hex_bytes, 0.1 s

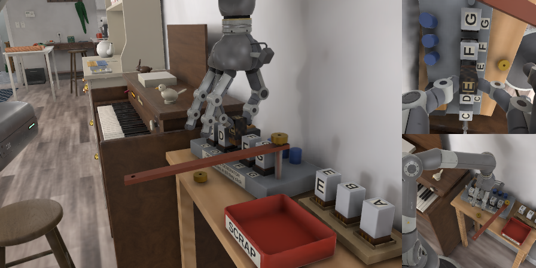R 71 202 709, 0 100 0, -88 0 -47, 23, tips 0 -25 175, 30 94 176, 0 21 176, -30 99 175. Camera 1130, -1 32 95, 100 4 0

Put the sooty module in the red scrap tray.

8318127027E88047C4F2A800800800800800800800800800800800800
